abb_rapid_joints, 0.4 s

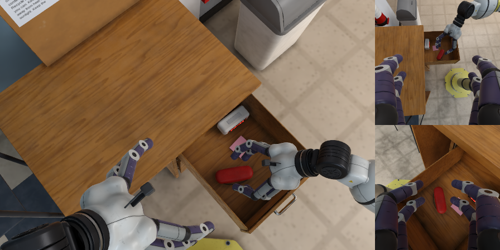R joints 40 44 -57 119 -103 65 -121, 544 -83 215, 1 64 -77, 100 -1 1, 82, tips 29 -54 235, 29 54 234, -29 54 234, -29 -54 235. L joints -14 129 42 144 120 -38 109, 446 165 625, 33 -49 -81, -81 -58 1, 202, tips 29 117 235, 29 -117 234, -29 -117 234, -29 117 234. Torso joints 599. Camera 386 123 1396, 27 -1 -96, -2 -100 0
T_ROB_R: MoveAbsJ [40.2,44.4,-56.7,118.7,-103.0,65.3,-121.3], vmax, fine, tool0;
T_ROB_R: g_MoveTo 82.3;
T_ROB_R: Set_thumb [29.3,-53.7,234.7];
T_ROB_R: Set_index [29.5,54.2,234.4];
T_ROB_R: Set_middle [-29.5,54.5,234.4];
T_ROB_R: Set_ring [-29.5,-54.0,234.6];
T_ROB_L: MoveAbsJ [-13.7,128.8,42.3,143.9,120.2,-37.8,109.0], vmax, fine, tool0;
T_ROB_L: g_MoveTo 201.7;
T_ROB_L: Set_thumb [29.5,116.9,234.5];
T_ROB_L: Set_index [29.5,-116.9,234.5];
T_ROB_L: Set_middle [-29.5,-116.9,234.5];
T_ROB_L: Set_ring [-29.5,116.9,234.5];
Set_torso [599.1];

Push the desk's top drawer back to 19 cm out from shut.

T_ROB_R: MoveAbsJ [38.2,55.2,-51.6,129.1,-97.3,64.2,-118.1], vmax, fine, tool0;
T_ROB_R: g_MoveTo 82.4;
T_ROB_R: Set_thumb [29.3,-54.2,234.6];
T_ROB_R: Set_index [29.5,53.4,234.2];
T_ROB_R: Set_middle [-29.5,54.3,234.5];
T_ROB_R: Set_ring [-29.5,-54.7,234.2];
T_ROB_L: MoveAbsJ [-13.6,128.9,42.3,143.9,120.2,-37.9,109.1], vmax, fine, tool0;
